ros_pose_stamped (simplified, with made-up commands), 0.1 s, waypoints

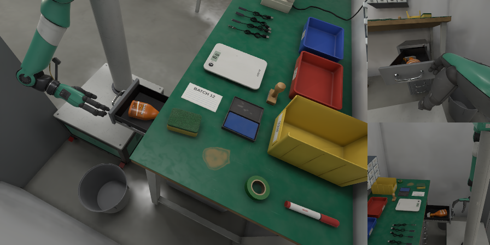R 178 112 563, -49 41 -77, 41 89 22, 100, tips 22 -2 153, 30 118 155, 6 118 154. Camera 536 618 1339, -50 -13 -86, -42 90 11
pose: {position: {x: 0.1777, y: 0.1122, z: 0.5628}, orientation: {x: -0.165, y: -0.925, z: -0.171, w: 0.297}}
gripper: {position: 0.0998}
thumb: {thumb_x: 0.0217, thumb_y: -0.0021, thumb_z: 0.1535}
index: {index_x: 0.0299, index_y: 0.1182, index_z: 0.1546}
middle: {middle_x: 0.0059, middle_y: 0.1180, middle_z: 0.1541}

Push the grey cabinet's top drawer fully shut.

pose: {position: {x: 0.1794, y: 0.1512, z: 0.5631}, orientation: {x: -0.167, y: -0.925, z: -0.171, w: 0.296}}
gripper: {position: 0.1000}
thumb: {thumb_x: 0.0218, thumb_y: -0.0027, thumb_z: 0.1526}
index: {index_x: 0.0298, index_y: 0.1183, index_z: 0.1546}
middle: {middle_x: 0.0060, middle_y: 0.1182, middle_z: 0.1541}
